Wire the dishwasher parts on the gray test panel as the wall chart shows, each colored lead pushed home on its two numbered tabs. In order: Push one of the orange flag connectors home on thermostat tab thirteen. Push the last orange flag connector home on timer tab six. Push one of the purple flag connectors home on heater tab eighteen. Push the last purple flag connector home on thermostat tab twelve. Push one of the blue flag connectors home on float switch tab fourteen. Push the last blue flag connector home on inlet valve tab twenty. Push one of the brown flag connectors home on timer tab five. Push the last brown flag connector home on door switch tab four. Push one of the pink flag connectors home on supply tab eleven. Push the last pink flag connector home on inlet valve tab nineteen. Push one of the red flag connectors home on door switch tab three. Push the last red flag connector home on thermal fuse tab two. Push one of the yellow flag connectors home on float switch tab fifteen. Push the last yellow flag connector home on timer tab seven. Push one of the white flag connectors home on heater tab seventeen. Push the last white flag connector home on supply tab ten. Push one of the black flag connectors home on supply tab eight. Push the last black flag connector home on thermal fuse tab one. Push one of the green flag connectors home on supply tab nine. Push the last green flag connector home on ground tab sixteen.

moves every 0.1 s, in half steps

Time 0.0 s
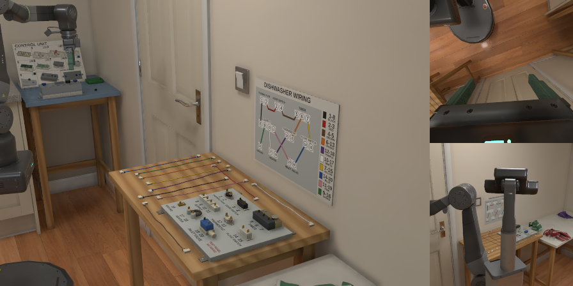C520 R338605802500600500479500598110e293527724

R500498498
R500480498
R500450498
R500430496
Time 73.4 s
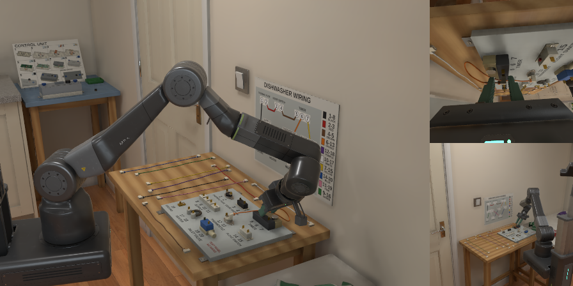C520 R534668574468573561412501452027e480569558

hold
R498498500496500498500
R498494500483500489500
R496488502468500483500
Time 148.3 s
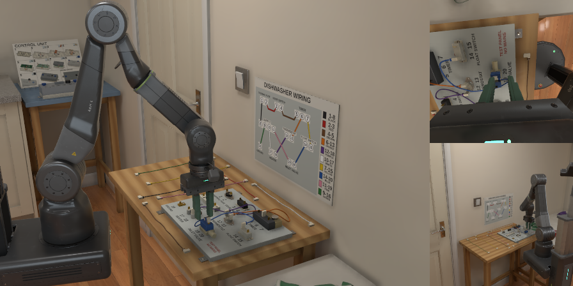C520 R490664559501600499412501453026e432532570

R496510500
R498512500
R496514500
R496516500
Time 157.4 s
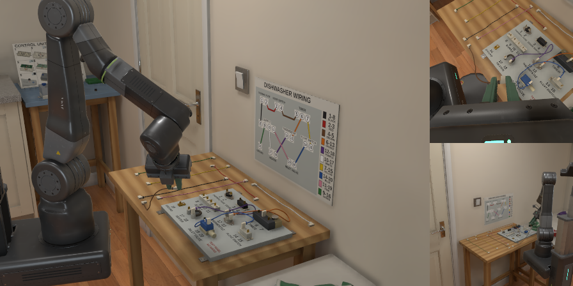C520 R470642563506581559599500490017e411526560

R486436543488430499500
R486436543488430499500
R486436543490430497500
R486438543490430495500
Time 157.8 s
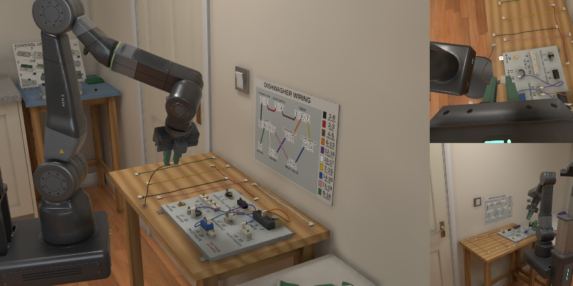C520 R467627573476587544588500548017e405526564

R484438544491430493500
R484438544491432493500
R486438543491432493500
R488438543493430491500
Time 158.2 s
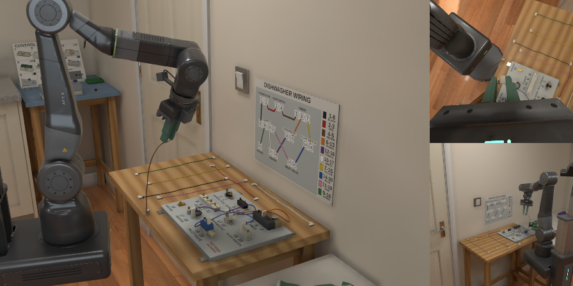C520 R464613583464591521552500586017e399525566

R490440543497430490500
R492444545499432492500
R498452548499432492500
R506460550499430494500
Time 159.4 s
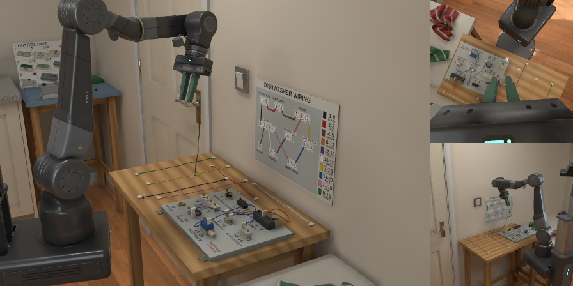C520 R476596617478592467417500556017e413529585

R529502538496456502500
R520500526496468500500
R509500513498482500500
hold
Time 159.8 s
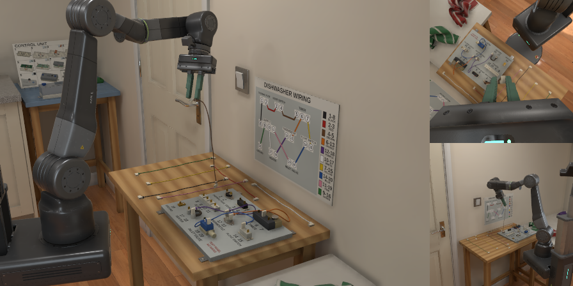C520 R481596624486590460406500533017e417531591

hold
hold
hold
hold
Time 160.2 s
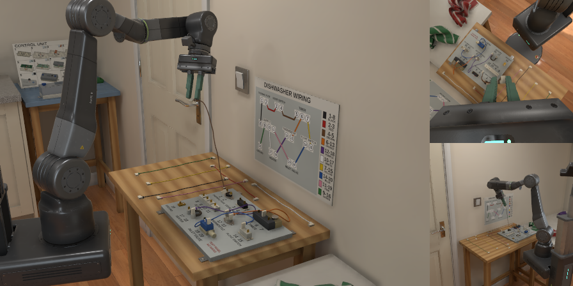C520 R481596624486591460406500533017e417531591

R500498496
R499498494
hold
hold
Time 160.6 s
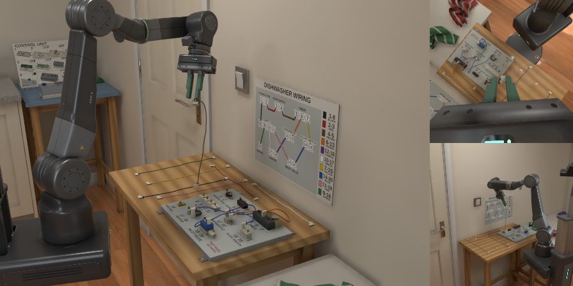C520 R481596623486591460406500533017e417531591

hold
hold
hold
hold
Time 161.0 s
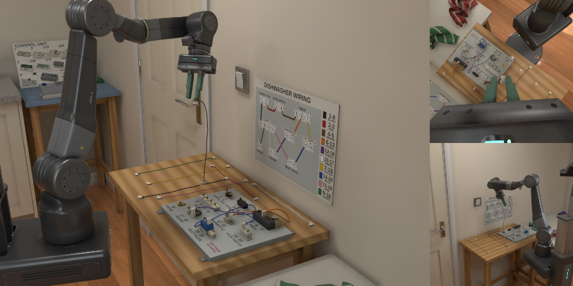C520 R481596623486591460406500533017e417531591

hold
hold
hold
hold
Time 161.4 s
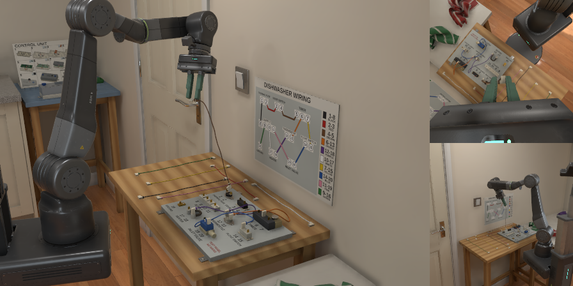C520 R481596623486591460406500533017e417531591

hold
hold
hold
hold
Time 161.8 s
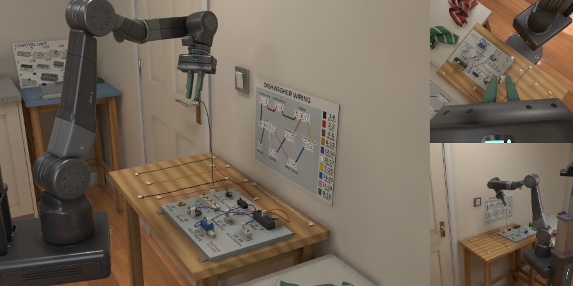C520 R481596623486591460406500533017e417531591

hold
hold
hold
hold
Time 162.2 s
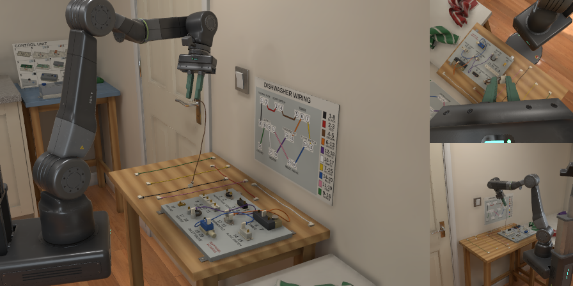C520 R481596623486591460406500533017e417531591

hold
hold
hold
R498520498
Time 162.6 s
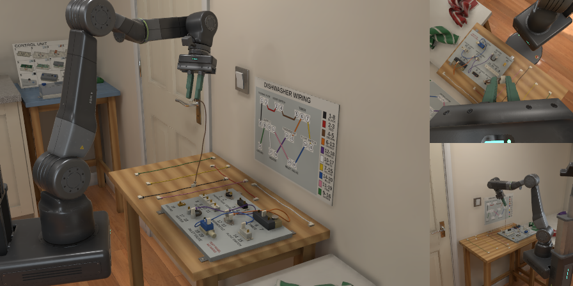C520 R481597623486591460406500533017e417531591

R502544498502498500500
R521560492504496500500
R547562486508494497500
R576560479512492495500
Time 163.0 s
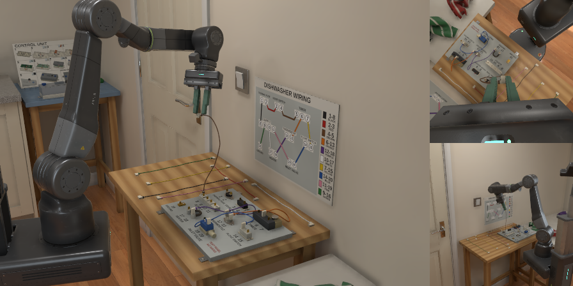C520 R488610621488592463405500530017e420532592

R598554473518488494500
R608552468524484494500
R609552464529480491500
R605554459537474491500
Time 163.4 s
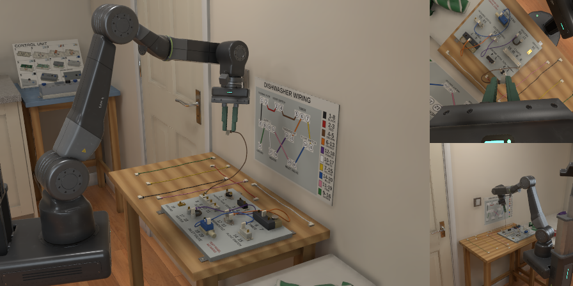C520 R512622615495598480402499518017e432536592

R598554453543470492500
R586550452546468494500
R574544453546468496500
R562544454546468500500
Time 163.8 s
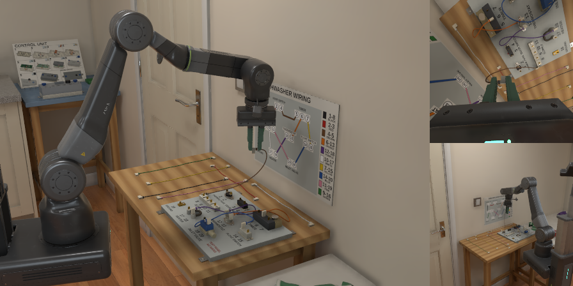C520 R530633605498599513400499493017e444539585

R554546451548468502500
R539552442549468506500
R520558434549466510500
R493564424549466514500
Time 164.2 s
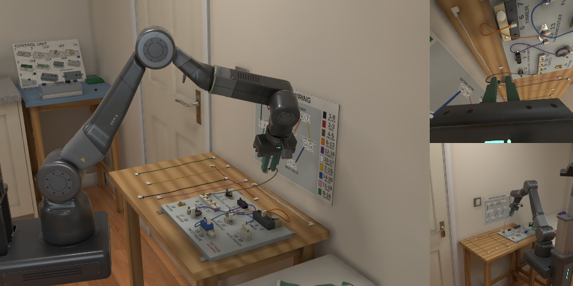C520 R537644594487590542404500472017e461549573

R471568420545468514500
R466566435535474513500
R472564458523482510500
R484554479510490505500
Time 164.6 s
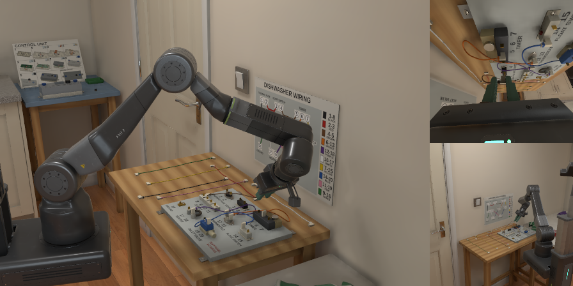C520 R532658580470574560411501454017e474561561

R492538495
R496518500
R498506502
hold
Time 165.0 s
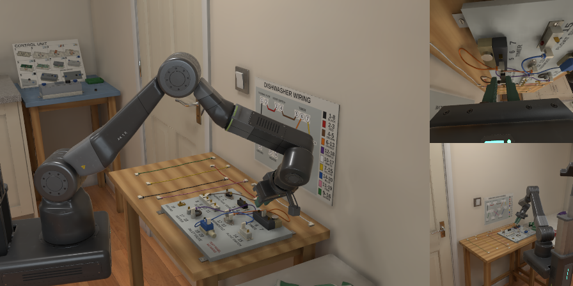C520 R531664579468573561412501453017e476564561

hold
hold
hold
R498498502
R498498504
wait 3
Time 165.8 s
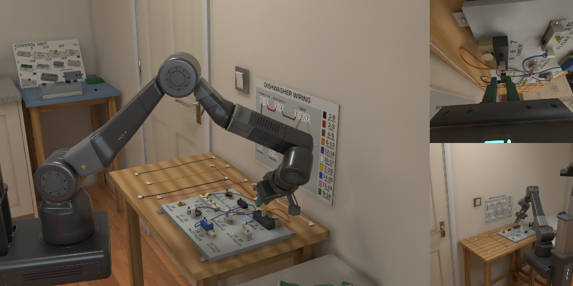C520 R531664580468573561412501453017e476564561

R498504500
R498510498500500498500
R498514498
R498512500
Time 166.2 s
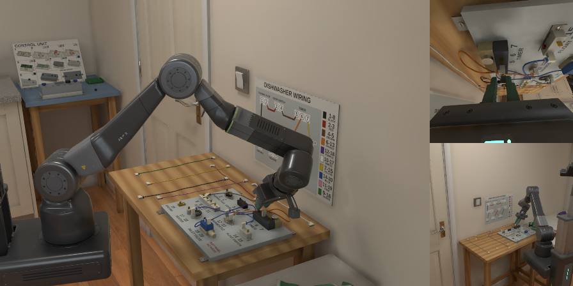C520 R531666579469573561412502452017e477565561

R498512502
R498510500
R498508500
hold
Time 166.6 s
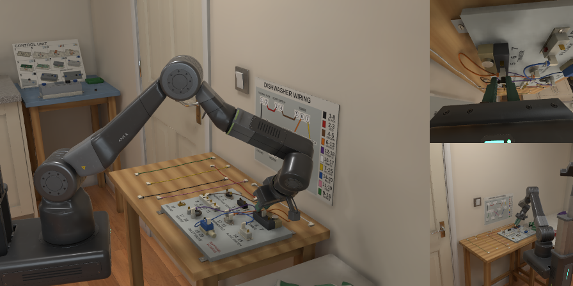C520 R531667579469573561412502453017e478566560

hold
R498502500
R498498500498500498510
R498498500498500498509
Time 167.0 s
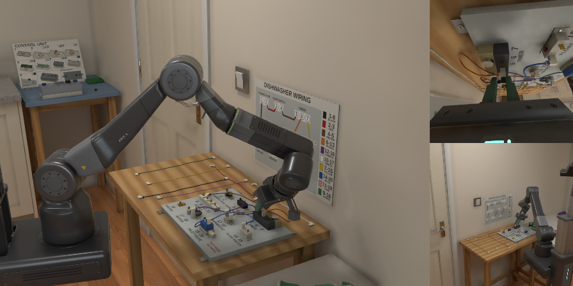C520 R531667579469573561412502452017e478566560

hold
hold
hold
hold
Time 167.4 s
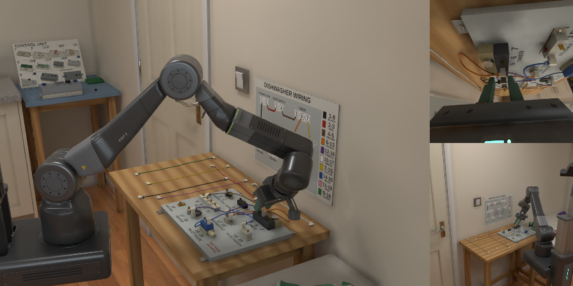C520 R531667579469573561412502453026e478566561

R496498502498500498500
R496494502483500491500
R496488502468500483500
R496484504458500478500
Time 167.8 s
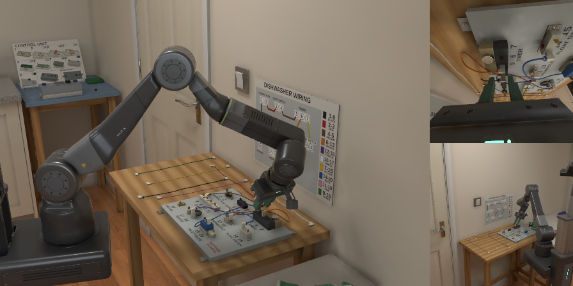C520 R531666579476584548412502452026e473560564

R498486504452502476500
R505494510446502475500
R509500511443500473500
R511502511452500476500
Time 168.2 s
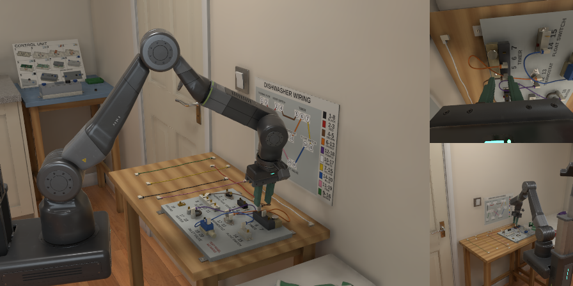C520 R532665581491598516412500453026e463551576

R509500509464500481500
R505504506481500490500
R500510502
R498514498
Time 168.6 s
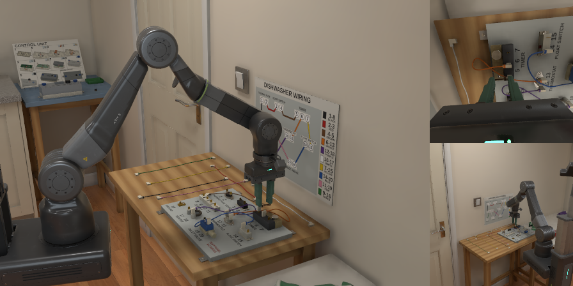C520 R533666582500600500412500453026e460550581

R498514498
R498520500
R498522500
hold
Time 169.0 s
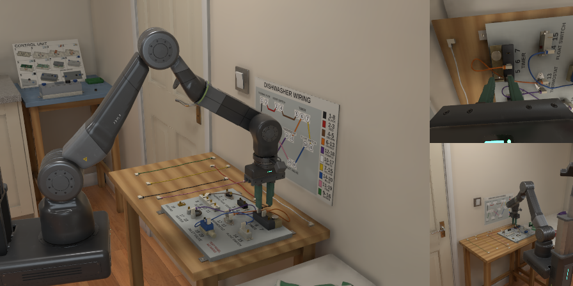C520 R533667582500600500412499453026e462551582

hold
R496492500500502498500
R492474505
R478466522493510493500
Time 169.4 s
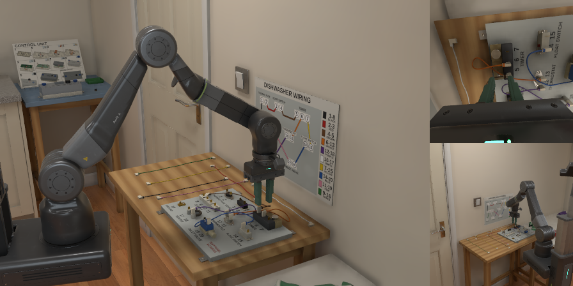C520 R533665583500600499411500453026e460549582

R460476542485520487500
R449490555479526486500
R447500559475528488500
R445504561473530488500
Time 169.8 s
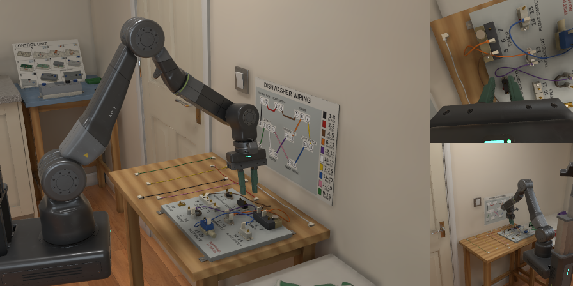C520 R522663595508598481404503472026e450545590

R443502563471530489500
R436502570469534491500
R427504579465538491500
R421506587459540494500
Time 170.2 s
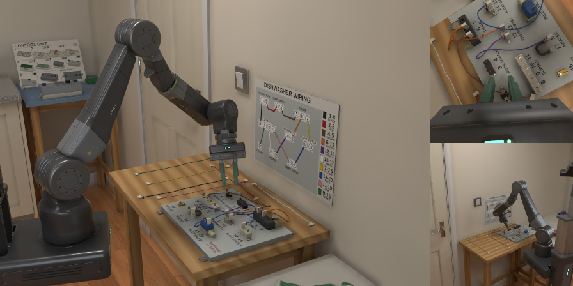C520 R509663609508591459400506494026e445547605

R418508590458542498500
R425518577462538501500
R439526556468530503500
R464532521482518504500
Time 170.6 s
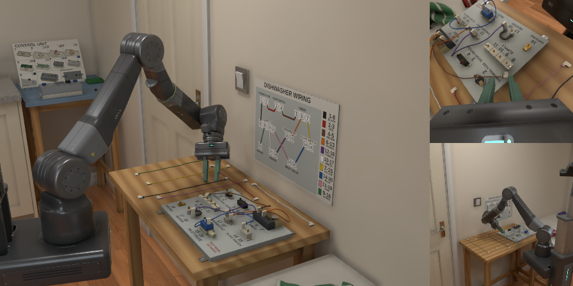C520 R493668627493574433402509519026e444559625

R484532495
R495520486
hold
hold
hold
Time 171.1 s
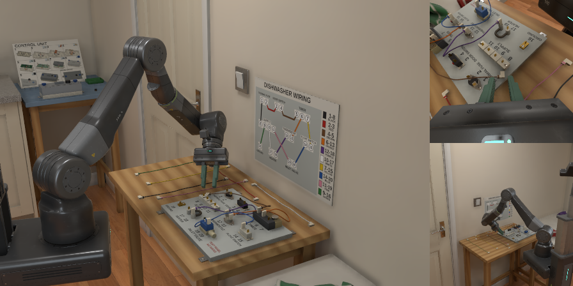C520 R492672625492573433402508521026e446562627

hold
hold
R500500496
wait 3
R499504490496504502500
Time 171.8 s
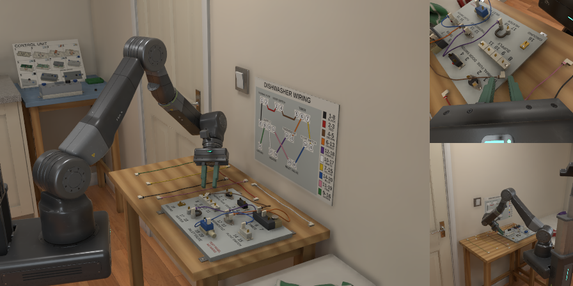C520 R492672625491573432403508521026e446562627

R501512484492506505500
R501514484
R497510484498502500500
R495506488
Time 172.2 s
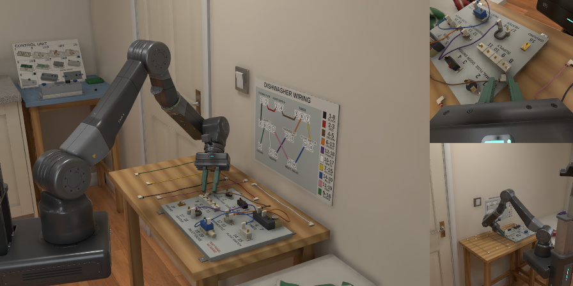C520 R492675622488571430403507523026e448565628

R497504492
R500502496
hold
R500498498500500500474
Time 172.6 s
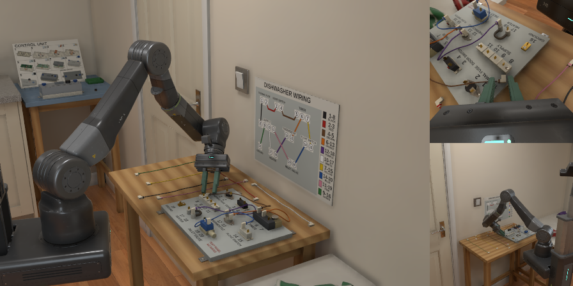C520 R492675621488570430403507524026e449565628

R498498498
hold
hold
hold
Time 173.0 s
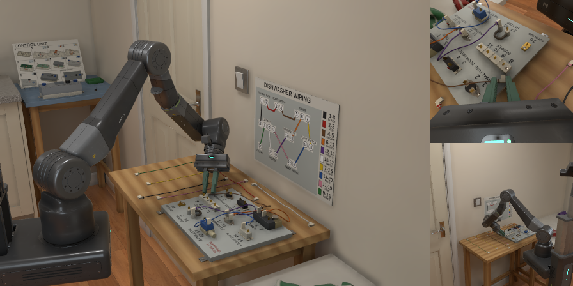C520 R492675621488570430403507524017e449565628

hold
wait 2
R504476496
R512450495504498500500
R527428492518496496500
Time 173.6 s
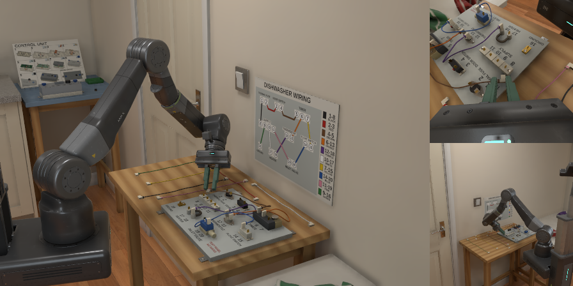C520 R493670621488571431403507523017e448562626

R545414490531492491500
R563404484545486488500
R573398481553482489500
R574394475553482491500
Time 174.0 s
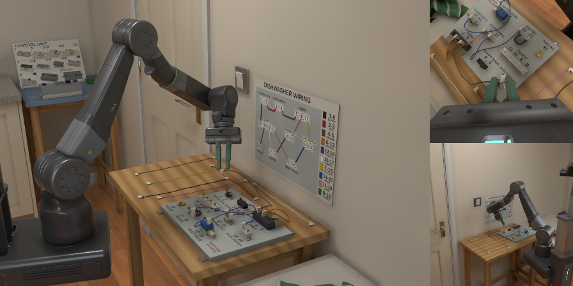C520 R506650618499590456402507516017e441545607

R569392466548482494500
R562392454538480495500
R556392447530478497500
R549398439526476502500
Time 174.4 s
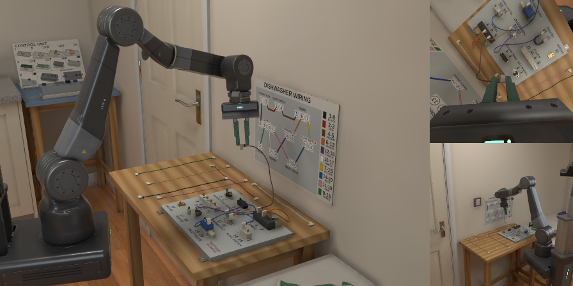C520 R519630611506598483400507505017e435536589

R544416434524472504500
R534480449531466505500
R520548472537462509500
R503598494539464511500
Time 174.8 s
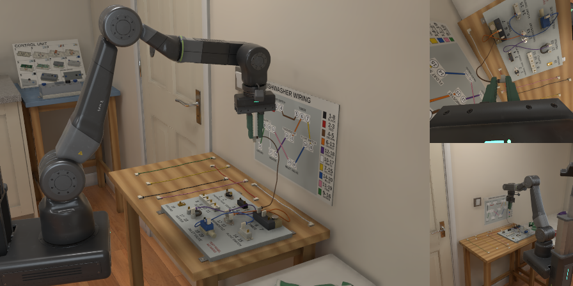C520 R528622599502599510402504480017e439536581

R488620505539468513500
R476626504542470516500
R469620495546472522500
R469604489544478520500
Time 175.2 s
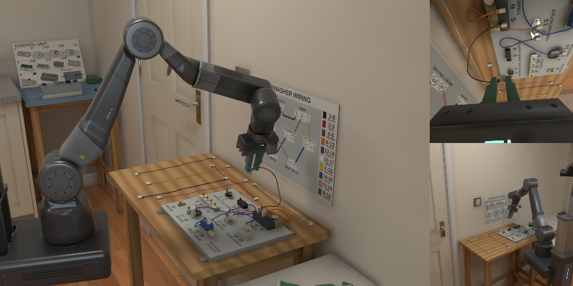C520 R524649599484591539409502459017e455545577

R473586486536484517500
R483562491519492510500
R494542497
R496520500
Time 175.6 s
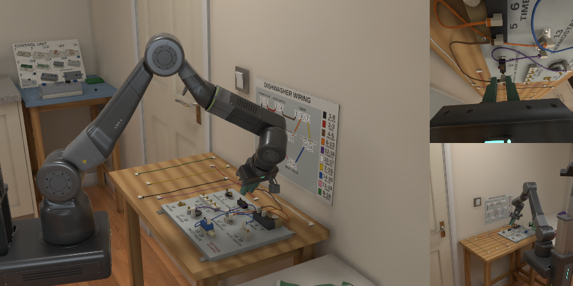C520 R521663597473581552412502453017e466554573

R498506500500500500500
R498500500
hold
hold
hold
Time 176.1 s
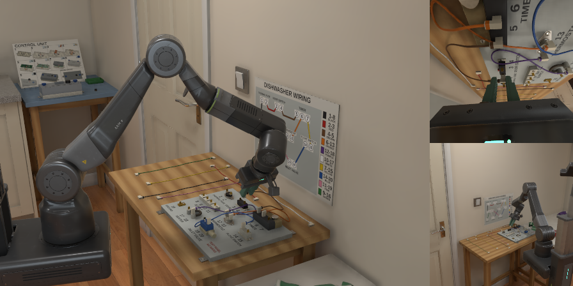C520 R521665598473581552412502453017e467554573

R498498502
hold
R498498502
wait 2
R500506500
